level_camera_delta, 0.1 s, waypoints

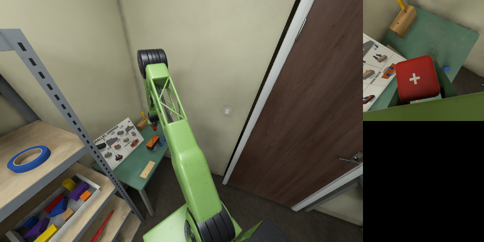R -271 763 914, -22 84 51, 92 0 40, 42. Base. Camera 1002, 0 61 79, 100 0 0

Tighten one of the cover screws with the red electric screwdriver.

R502505500498501499491 B500500500
